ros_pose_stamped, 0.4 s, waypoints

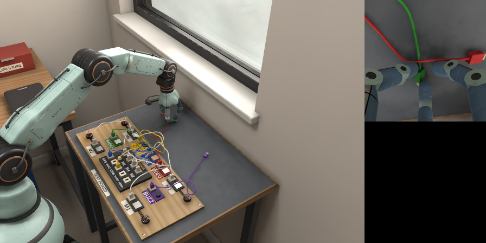R 640 -81 25, 6 -5 -100, 89 45 4, 21, tips 0 -19 146, 16 10 147, -16 9 146. Base. Camera -310 -828 934, 64 46 -61, 59 -81 0
pose: {position: {x: 0.6399, y: -0.0806, z: 0.0245}, orientation: {x: 0.522, y: 0.852, z: -0.003, w: 0.040}}
gripper: {position: 0.0212}
thumb: {thumb_x: 0.0000, thumb_y: -0.0188, thumb_z: 0.1462}
index: {index_x: 0.0158, index_y: 0.0095, index_z: 0.1467}
middle: {middle_x: -0.0160, middle_y: 0.0093, middle_z: 0.1462}
base: {forward: 0.0000, left: 0.0000, turn_left: 0.000}

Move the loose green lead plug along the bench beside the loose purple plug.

pose: {position: {x: 0.6316, y: -0.0927, z: 0.0196}, orientation: {x: 0.522, y: 0.852, z: -0.003, w: 0.039}}
gripper: {position: 0.0218}
thumb: {thumb_x: 0.0000, thumb_y: -0.0189, thumb_z: 0.1462}
index: {index_x: 0.0157, index_y: 0.0095, index_z: 0.1467}
middle: {middle_x: -0.0158, middle_y: 0.0094, middle_z: 0.1471}
base: {forward: 0.0000, left: -0.0001, turn_left: 0.000}
